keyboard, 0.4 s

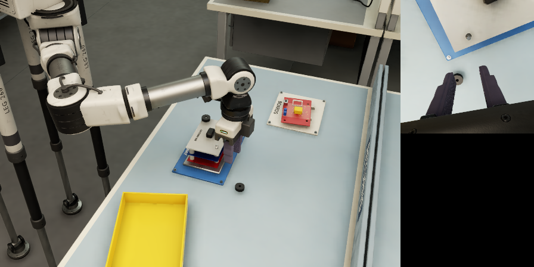R 85 754 842, 0 100 0, 49 0 87, 35. Base. Camera 837, 0 63 77, 100 -1 0

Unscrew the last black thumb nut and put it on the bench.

> a31 r21 w71 e15
